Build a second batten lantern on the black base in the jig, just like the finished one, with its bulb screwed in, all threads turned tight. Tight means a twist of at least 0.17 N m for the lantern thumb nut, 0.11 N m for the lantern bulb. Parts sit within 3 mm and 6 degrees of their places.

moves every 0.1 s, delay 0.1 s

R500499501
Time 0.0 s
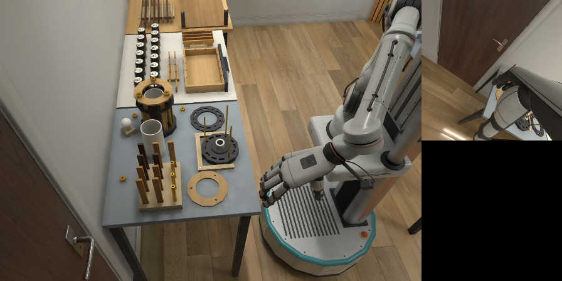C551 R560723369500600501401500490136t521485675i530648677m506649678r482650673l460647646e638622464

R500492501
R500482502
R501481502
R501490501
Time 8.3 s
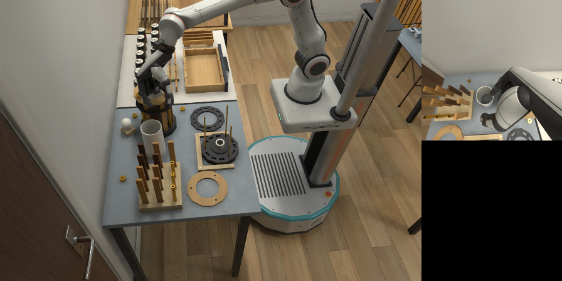C551 R445719471523582448412540525037t521526677i521606678m509562606r486557594l470555585e563633519

R453503527491509495500
R453504527491509495500
R456506525492508495500
R459509523492507496500
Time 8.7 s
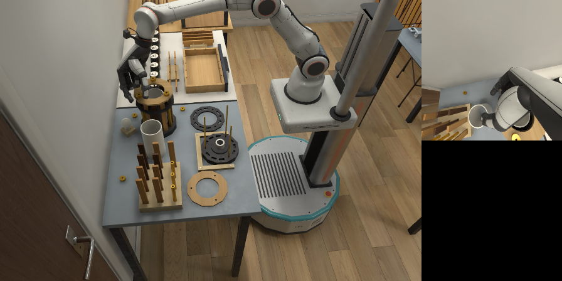C551 R427720480523574436419550529036t521526677i521607678m509562606r486557594l470555585e543647523

R464517520493507497500
R469525517494506497500
R475533513495505498500
R484544508496504499500
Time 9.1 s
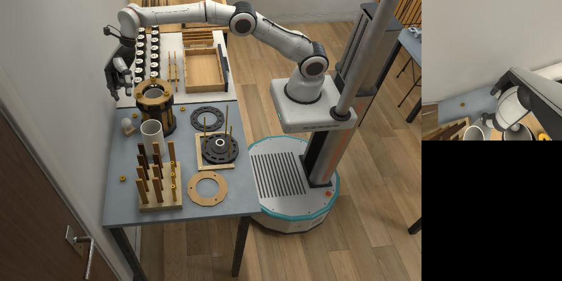C551 R408727490521564427427560532036t521526677i521607678m509562606r486557594l470555585e526669528

R492550504
R498551501
R500545500
R501534499
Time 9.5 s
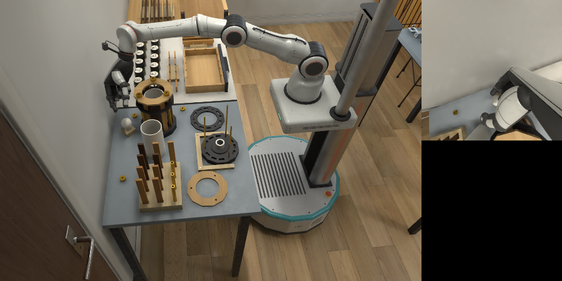C551 R403748492520561424429562531036t521526677i521607678m509562606r486557594l470555585e521680530

R501522499
hold
R502501499
hold
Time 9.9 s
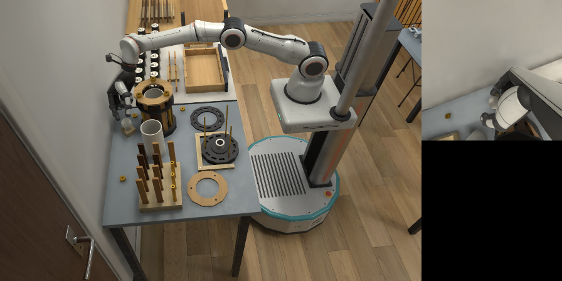C551 R403758492520561423429562532036t521526677i521607678m509562606r486557594l470555585e520682530

R501499500
hold
hold
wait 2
R502499500
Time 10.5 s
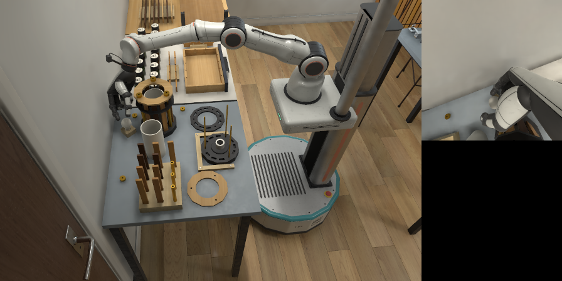C551 R403758492519562424428562532036t521526677i521607678m509562606r486557594l470555585e520681530

R502499499
hold
R502499499
hold
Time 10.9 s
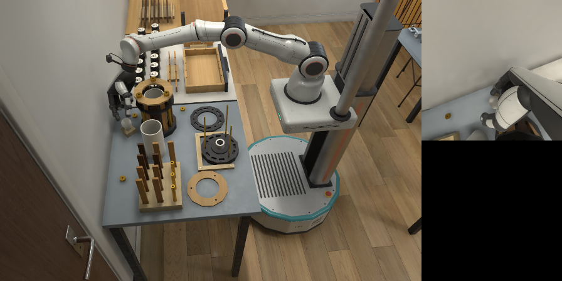C551 R403758491519562424428562532036t521526677i521607678m509562606r486557594l470555585e520681530

hold
R503505505500501500500
R504512508
R503516507500501500500
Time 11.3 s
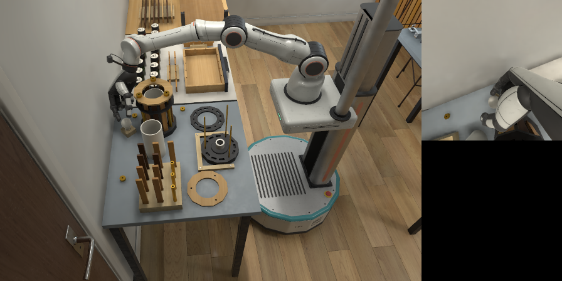C551 R404760492519562424429562533036t521526677i521607678m509562606r486557594l470555585e521680530

R501516503
R501516501
R501516500
R502511500
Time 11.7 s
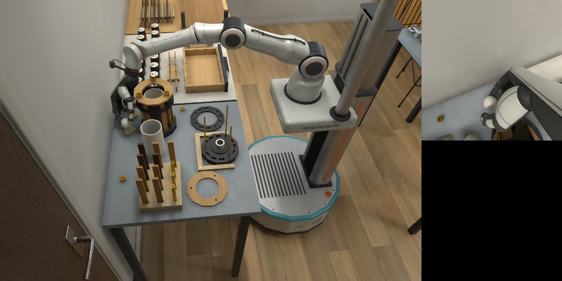C551 R404768494519562423429562533036t521526677i521607678m509562606r486557594l470555585e520682530

R503506499
hold
R502500500
hold
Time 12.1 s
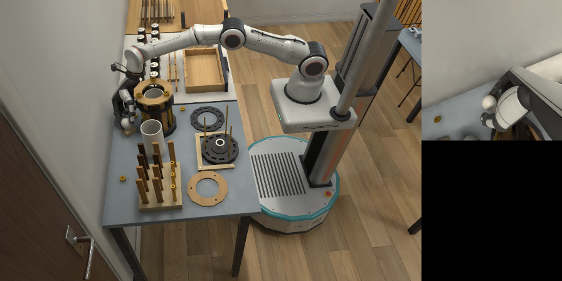C551 R405770493518562423429562533036t521526677i521607678m509562606r486557594l470555585e520683530

Rt500503500i500496500
Rt500509500i500490500
Rt500512500i500487500
Rt500511500i500492500
Rt500499500i500497499
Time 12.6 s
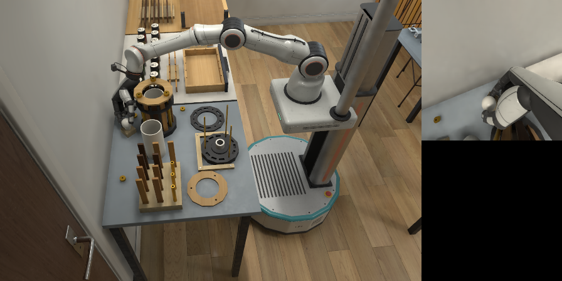C551 R404770493518562423429562533025t522534677i521599679m509562606r486557594l470555585e520683530

Rt500503499i501493498m500500498r500501498l500500499
Rt500508498i501488497m500499495r500500496l501500496
Rt501513497i502487497r500500496
R501499500m500500495r500500496l501501496
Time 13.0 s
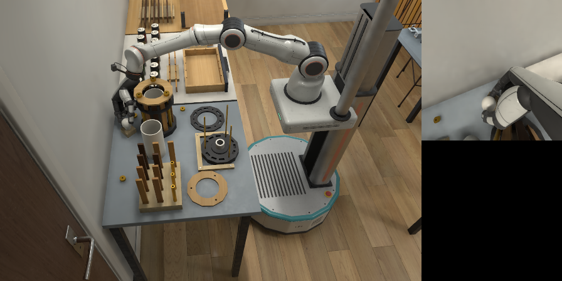C551 R404770493518562423429562533024t522534677i521597678m509561603r486557591l470555583e520683530

Rt501513497i502487497m500500495r500500496l501501496
Rr500501496
Rm500500496r500501496l501501497
Ri501486497m500500496r500501496l500501497
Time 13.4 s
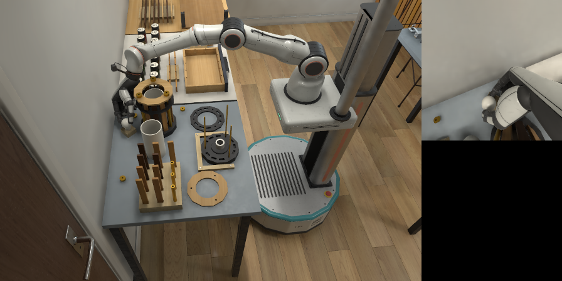C551 R404770493518562423429562533023t522535676i522597678m509561597r486557586l470556578e520683530

R501495500
R501475500m500500496r500501496l500501497
R501453500
R501442501m500501497l500501497
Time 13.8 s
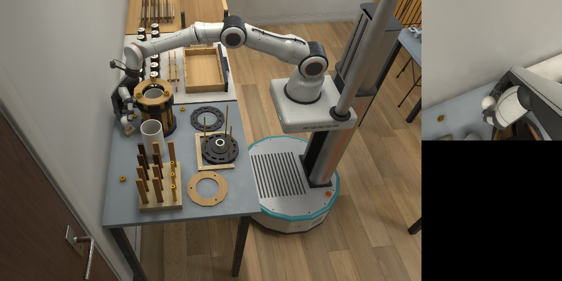C551 R404767493518562423429562533023t522535676i521597678m509561593r486558583l470558575e520681530

R502443501m500502498r499502498l500501498
R504444499
R506443498
R512445497500498499500t500512498m500501499r500502499
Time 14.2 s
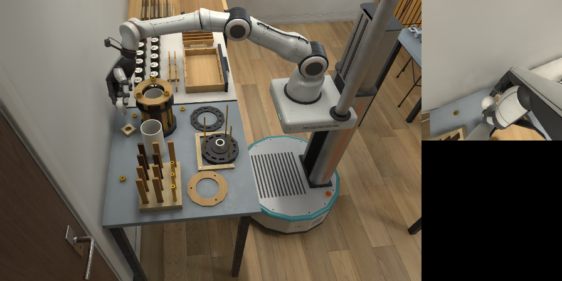C551 R405739493517562423429562534024t522535676i521597678m509563590r486560580l469559572e524672530

R518446495499497499500
R527450493499496500500
R534456491500495500500
R539460489500494500500
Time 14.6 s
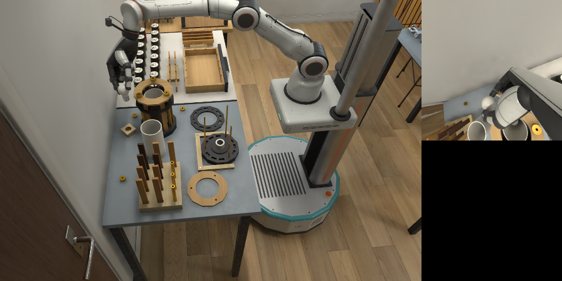C551 R413717491520562424428562531024t522535676i521597678m509564589r486561579l469559572e531661530

R542465487500493499500
R545466486500493499500
R546467486500493499500
R547468487500493499500
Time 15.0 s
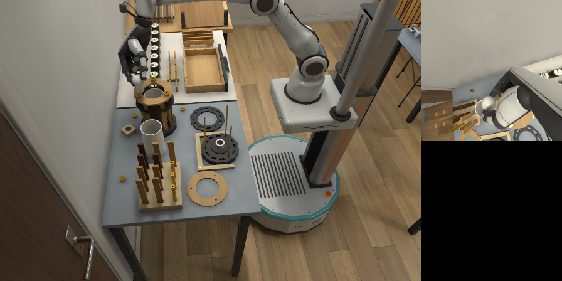C551 R431702486525562425425561525024t522535676i521597678m509564589r486561579l469559572e545644528

R547471487500493499500
R549477486500492499500
R552484485501492499500
R553495484501492499500
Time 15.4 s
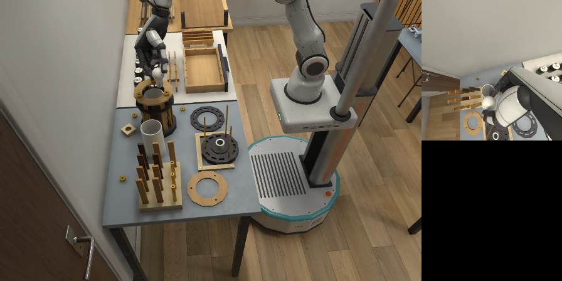C551 R452691481532562428423561518024t522535676i521597678m509564589r486561579l469559572e562633527

R554505484500492499500
R551515485500492499500
R550520486500492499500
R550523486500493499500
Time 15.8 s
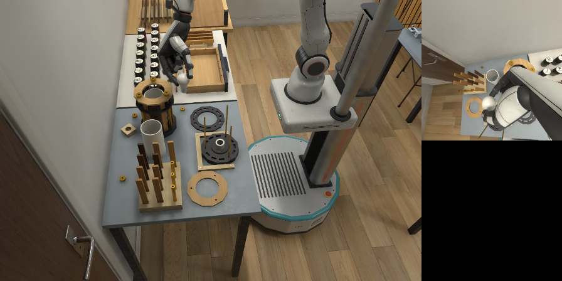C551 R475694474539562432422561511024t522535676i521597678m509564589r486561579l469559572e580626526

R549523486500493499500
R549524486501493499500
R546524487501493499500t499512498
R540530489500494499500
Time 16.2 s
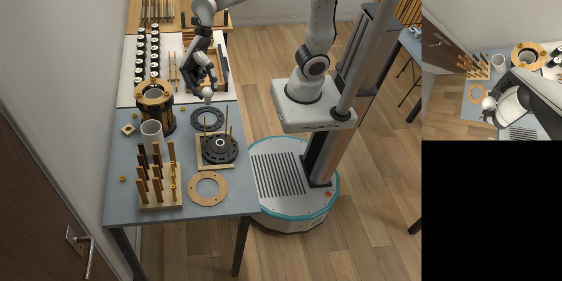C551 R496705468546562436421562503024t522535676i521597678m509564589r486561579l469559572e594623526

R531537492500496500500
R517546496
R505551499
R500555501
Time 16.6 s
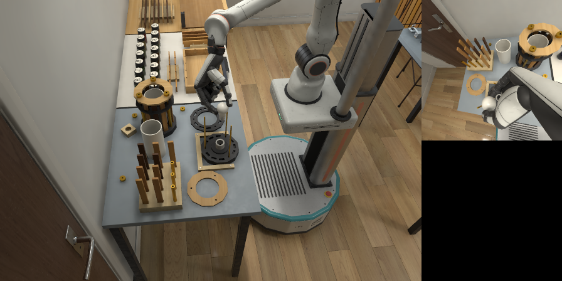C551 R507722465549562438421562499024t521534677i521597678m509564589r486561579l469559572e599622527

R499555501
R499549501
R500540501
R500529502
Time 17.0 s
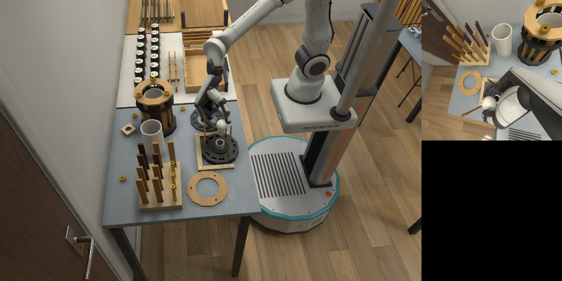C551 R507742465550561439422562498024t521534677i521597678m509564589r486561579l469559572e586624524

R500520502
R500512501
R500508500
R500504501
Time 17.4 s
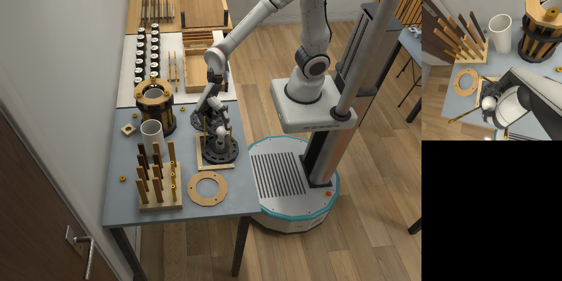C551 R507753465549561438422562499024t521534677i521597678m509564589r486561579l469559572e580626523

R501501501500500500500
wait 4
R500499501
hold
R500500501
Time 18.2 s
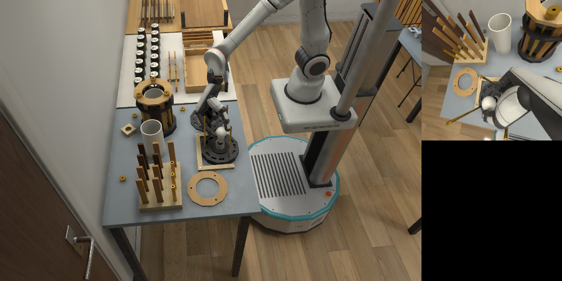C551 R507754466549562438422562499024t521534677i521597678m509564589r486561579l469559572e579626523

hold
hold
hold
R500501501
R499503502
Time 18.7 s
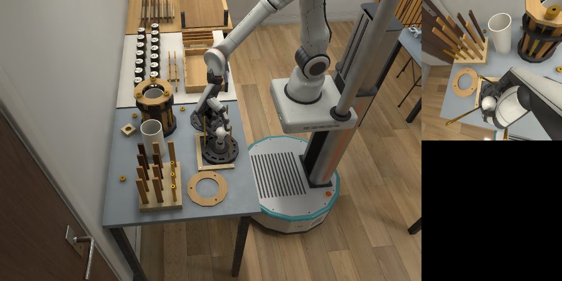C551 R507754466549562438422562499024t521534677i521597678m509564589r486561579l469559572e579626523

R499505502
R500505501
R501505501
R501506501
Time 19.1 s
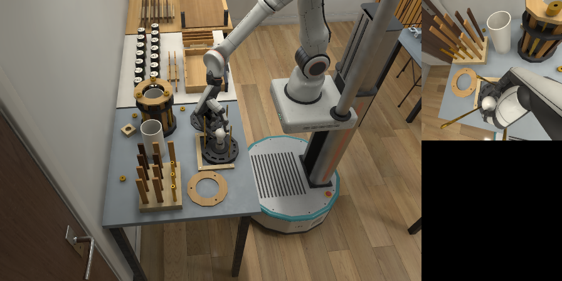C551 R507756466549561438422562499024t521534677i521597678m509564589r486561579l469559572e577627523

R500506501
R499506500
R499504500
R501503501500501500500
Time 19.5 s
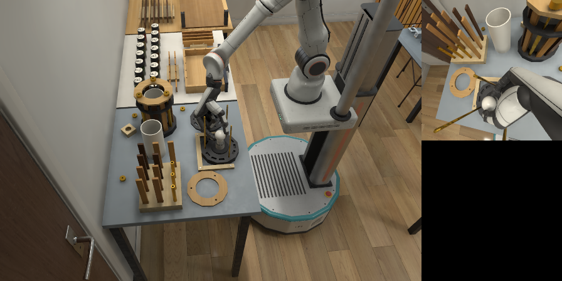C551 R506759466549561438422562499024t520535677i521596678m509564589r486561579l469559572e575627522

R502501502500506500500
R503501502500511500500
R504501502500514500500t502513497i501490498
R504501502501513500500
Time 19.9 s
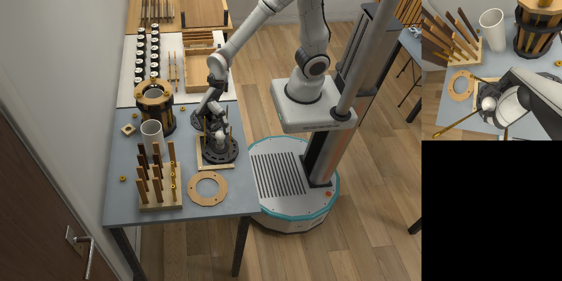C551 R506760466542561433422562508025t520533677i521595678m509564589r486561579l469559572e577627523

R503500502501508500500
R502501501
R501501500500501500500
hold
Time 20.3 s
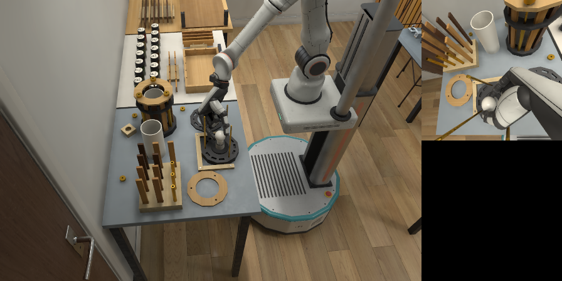C551 R506760466535562430423562516025t521533677i521594678m509564589r486561579l469559572e581625523

hold
Rt502511498i501493498
Rt500504500i500498500
Rt500499500i500501500
Rt500499500i500501500
Rt500498500i500502500
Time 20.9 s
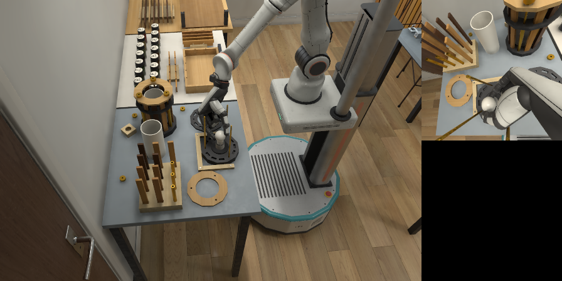C551 R506760466535562430423562516027t520531677i521595678m509564589r486561579l469559572e581625523

Rt500498500i500503500
Rt500498500i500503500
Rt500498500
R501499501501500500500t500498499
R502499500505502499500
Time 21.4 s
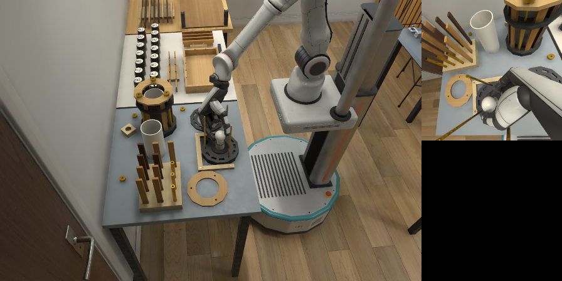C551 R507760466535562430423562516030t521530677i521599678m509564589r486561579l469559572e581625523

R502499499511504498500t500498499
R501498498514505497500t499500500i500502500m500499503r500499502l500499502
R500498498514506497500t500503501m500499508
R499499498514506497500m500497511r500497508l501497507
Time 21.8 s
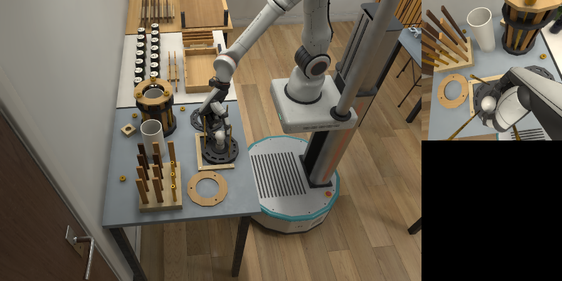C551 R507760466534570437426561528033t521528676i521599678m509564589r486561580l469559572e584625522

R499500498514505497500t501503500m500498510r500498505l501498505
R499500498514505497500m500500503r500496506l501497505
R498499498513505498500t501502500m500500503r500498505l501498504
R491499496507503502500t501503500m500501503l501499503
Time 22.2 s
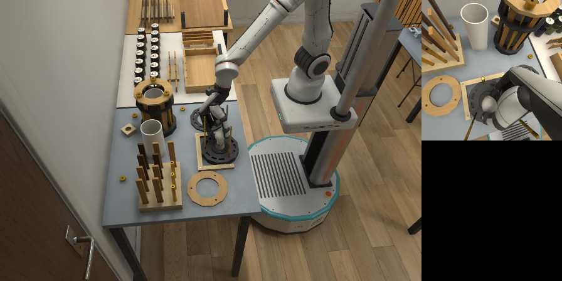C551 R507761466532580449432557546030t521530677i521601678m509561601r486558587l469556579e585625519

R484499495501501506500l501500502
R481498500500500507500t502506499r500501502l500501502
R481497507502500507500
R484497514505500506500t499509499
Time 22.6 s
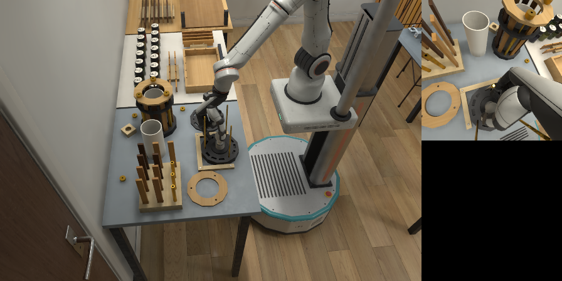C551 R502761464527584453431551551034t522527677i521601678m509562603r486556591l470554582e583625517

R491497519507500504500t497509499
R500498521508500501500t495507499
R508500521508500499500t493504499
R515501517506500496500t491500500
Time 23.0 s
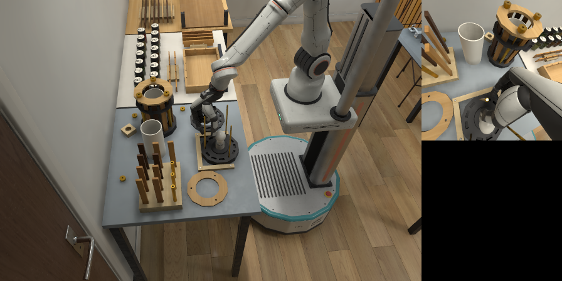C551 R495759469521589459428542555026t527535676i521601678m509562603r486557592l470555583e584625517

R518502511504500494500t494496500
R520503503501500492500t495493501
R521504495499500492500t497490502
R517503488496500494500t501489502
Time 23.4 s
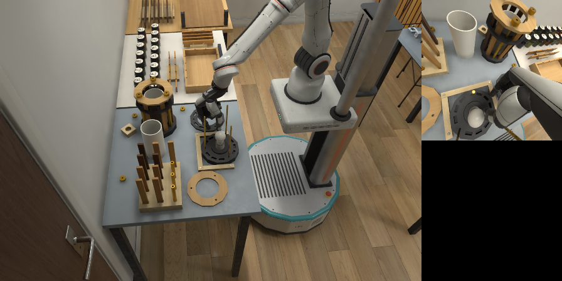C551 R502760476528590465431544558020t517540675i521601678m509562603r486557592l470555583e585625518

R511502483493500496500t503492501
R503502481492500499500t504494501
R495501482493500501500t505497501
R485500487494500505500t504500500
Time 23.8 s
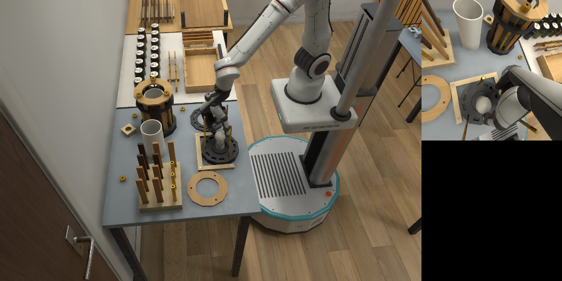C551 R507761469533585458434552554032t518528677i521601678m509562603r486557592l470555583e585625518

R478498494496500509500t503502500
R477496505500501509500t502505499
R480495516505501508500t502508499
R491496524508501505500t499510499
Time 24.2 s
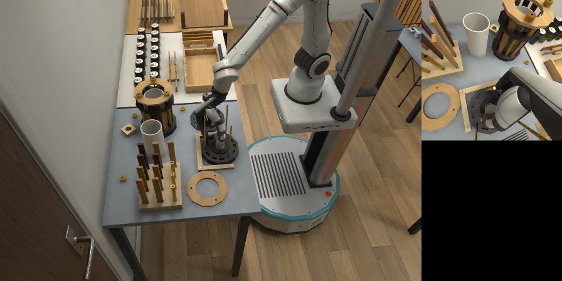C551 R501761464526585454430549551036t522524677i521601678m509562603r486557592l470555583e583626517

R503498527509500500500t495510499
R516501522508500495500t490507499
R525504513505500491500t487501500
R526505498500500491500t491495501
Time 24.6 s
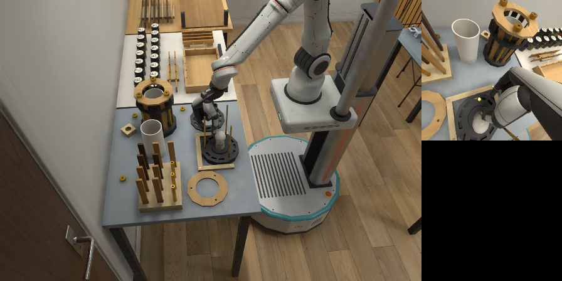C551 R498760474523590464429542557020t526540675i521601678m509562603r486557592l470555583e584625518

R523506486496499492500t493488502
R512505478492499496500t500486502
R499503476491500500500t503489501
R486500482493500505500t506494501
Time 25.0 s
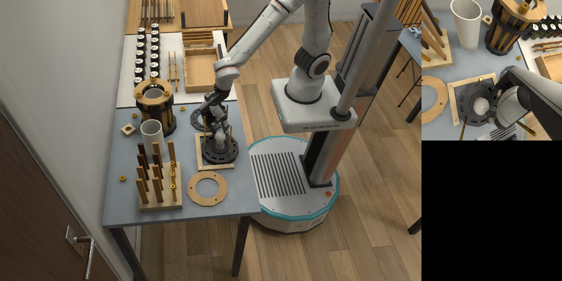C551 R507762470533585459434551555027t514533676i521601678m509562603r486557592l470555583e584625518

R478498491496500509500t507498501
R476496505500501510500t506502501
R480496516505501508500t505506500
R491496524508501504500t501510499
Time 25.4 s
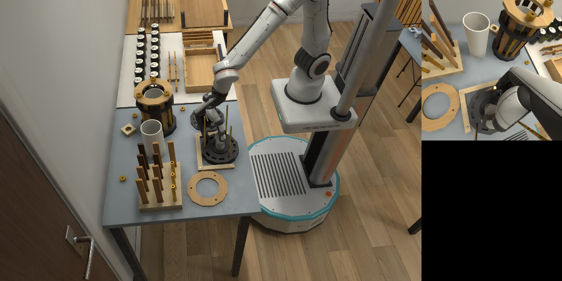C551 R499762465524586455429547552039t522521678i521601678m509562603r486557592l470555583e583626517

R503497527509501500500t496512499
R516500522507500495500t491510499
R526504513505499491500t488505499
R527506499500499490500t490497500
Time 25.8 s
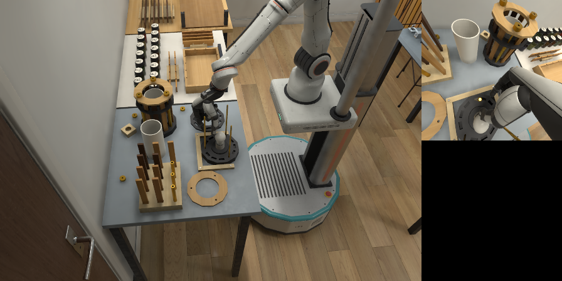C551 R498760474523590463430541558022t528538676i521601678m509562603r486557592l470555583e584625518

R524507488496499492500t491490501
R515505488497499495500t497486503
R505501495499500498500t501490502
Rt503493501
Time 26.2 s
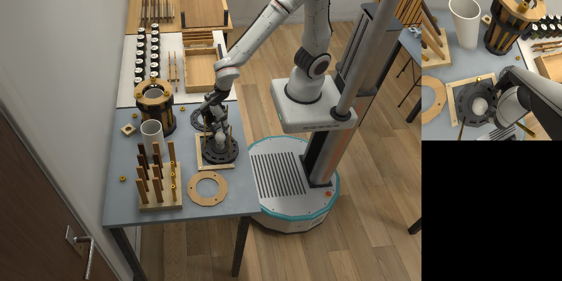C551 R507762472532586462434550556023t516537675i521601678m509562603r486557592l470555583e584625518

Rt504499500m500500501r500500501
Rt504502500l501500501
Rm500500502
R500500495498500501500
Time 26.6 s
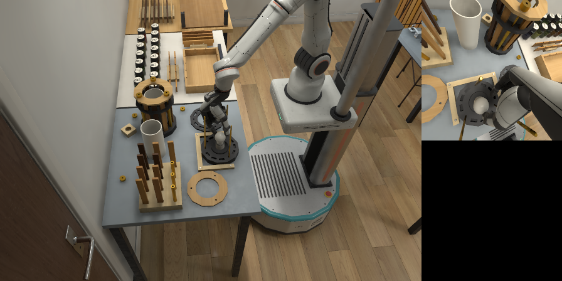C551 R507762472533586461434551556030t519530677i521601678m509562604r486557593l470555584e584625518

R497501485494500502500t502502500
R490501481492500504500t503502500
R481500486494501507500t505503500
R476497498498501509500t505505500
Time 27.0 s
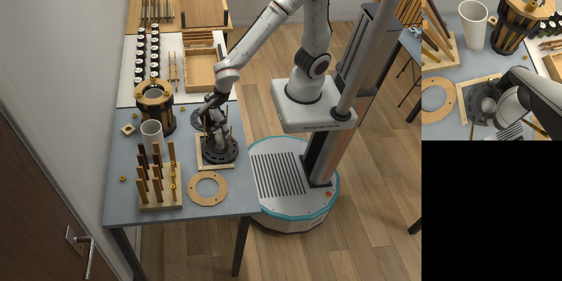C551 R505763465530584455432552552033t519527677i521601678m509562605r486557593l470555584e583625517

R477495511503500509500t503508499
R485496520507501506500t500509499
R496497526509501502500t497509498
R510499524509500498500t494506499
